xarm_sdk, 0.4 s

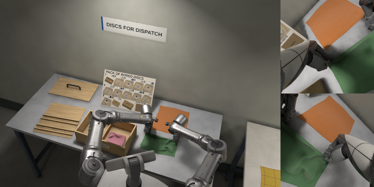R 707 -82 29, -41 -2 -91, 91 7 -41, 0, tips 17 44 135, 22 58 137, 6 55 136, -11 52 132. L 714 122 31, -40 4 -91, -91 8 41, 0, tips 18 -49 132, 24 -62 136, 6 -57 134, -11 -55 132. Base. Camera -464 -180 1539, 70 22 -68, 32 -95 2
right.set_servo_cartesian([706.7, -81.8, 29.3, -155.9, -0.3, 94.0])
right.set_gripper_position(0)
right.move_thumb(17.4, 43.7, 134.8)
right.move_index(21.7, 57.9, 136.6)
right.move_middle(6.2, 54.9, 135.6)
right.move_ring(-11.0, 51.6, 131.5)
left.set_servo_cartesian([713.9, 122.4, 31.3, 156.0, 0.3, -95.3])
left.set_gripper_position(0)
left.move_thumb(18.5, -48.9, 131.9)
left.move_index(24.1, -62.1, 135.6)
left.move_middle(5.9, -57.1, 134.0)
left.move_ring(-11.2, -54.9, 131.5)
base.move(0.0, 0.0, 0.0)

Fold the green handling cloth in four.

right.set_servo_cartesian([708.1, -82.7, 28.9, -156.0, -0.3, 94.0])
right.move_thumb(20.7, 74.0, 120.4)
right.move_index(20.9, 37.3, 128.2)
right.move_middle(5.7, 45.3, 130.8)
right.move_ring(-11.0, 51.8, 131.6)
left.set_servo_cartesian([714.8, 121.8, 30.9, 156.0, 0.3, -95.3])
left.move_thumb(20.5, -69.1, 121.8)
left.move_index(22.5, -45.6, 129.1)
left.move_middle(6.2, -52.6, 132.0)
left.move_ring(-11.2, -55.8, 131.5)
base.move(0.1, -0.2, 0.0)
